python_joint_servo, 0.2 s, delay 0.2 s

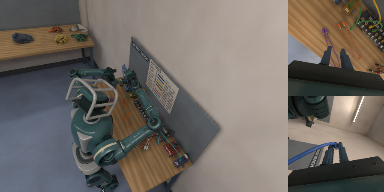R joints 116 4 -87 89 -7 3 5, 372 273 558, 2 100 6, -47 -4 88, 16. L joints 122 91 -97 132 -89 103 -112, 333 382 284, 25 14 -96, 47 -89 -1, 27. Torso joints 464. Base. Camera -125 -667 1344, 43 56 -70, 86 -50 13
right.servo_j([2.016, 0.070, -1.525, 1.549, -0.127, 0.049, 0.087])
right.gripper.move(0.016)
left.servo_j([2.122, 1.581, -1.698, 2.311, -1.561, 1.790, -1.957])
left.gripper.move(0.027)
torso.move(0.464)
base.move(0.000, 0.000, 0.000)

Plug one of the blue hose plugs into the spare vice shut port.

right.servo_j([2.267, -0.063, -1.561, 1.332, 0.106, -0.052, 0.307])
right.gripper.move(0.000)
left.servo_j([2.122, 1.583, -1.697, 2.311, -1.560, 1.790, -1.958])
